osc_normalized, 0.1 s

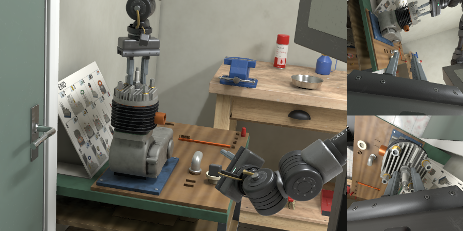R 633 -171 1124, 0 0 -100, 100 9 0, 28. L 537 224 1031, 1 -100 -9, -53 -8 84, 30. Base. Camera 1110 1360 1542, -35 -89 -31, -94 34 8

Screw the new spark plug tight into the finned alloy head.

[0.000, 0.000, 0.000, 0.001, 0.001, 0.320, 0.48, 0.000, 0.000, 0.000, 0.000, 0.000, 0.000, 0.46, 0.000, 0.000, 0.000]
